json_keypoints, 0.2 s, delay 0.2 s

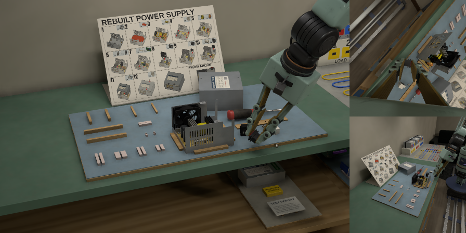R 922 112 69, 38 -16 -91, 82 -40 41, 25. Base. Camera 847 1460 816, 20 -86 -46, -98 -21 -3
{"arm": {"points": [876.2, 130.4, 178.6, 903.7, 120.5, 60.0, 940.3, 102.6, 78.5]}, "base": [0.0, 0.0, 0.000]}

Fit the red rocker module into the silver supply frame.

{"arm": {"points": [921.9, 81.6, 230.4, 942.9, 85.5, 110.7, 972.5, 62.1, 121.6]}}
